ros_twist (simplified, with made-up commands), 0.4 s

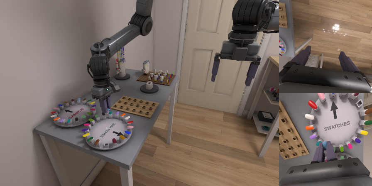R 296 -370 82, 0 0 -100, 99 -11 0, 13. L 202 100 265, 0 0 -100, 0 100 0, 94. Base. Camera 772 13 477, -81 -36 -47, -40 92 -2

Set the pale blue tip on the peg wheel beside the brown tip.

right_twist: {linear: {x: 0.223, y: 0.139, z: -0.007}, angular: {x: 0.00, y: -0.01, z: -1.57}}
right_gripper: {position: 0.000}
left_twist: {linear: {x: 0.000, y: 0.000, z: 0.000}, angular: {x: 0.00, y: 0.00, z: 0.00}}
left_gripper: {position: 0.094}
cmd_vel: {linear: {x: 0.000, y: 0.000}, angular: {z: 0.000}}
